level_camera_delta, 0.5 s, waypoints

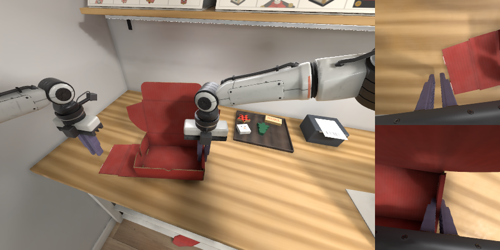R 55 458 330, 0 100 0, 100 0 -6, 9. L -350 457 358, 0 100 1, 98 0 -20, 14. Base. Head 0 42. Camera 493, 0 67 74, 100 0 0

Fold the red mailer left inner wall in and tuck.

R500506500500500500491 L502504500500500500500 B500500500 E501500
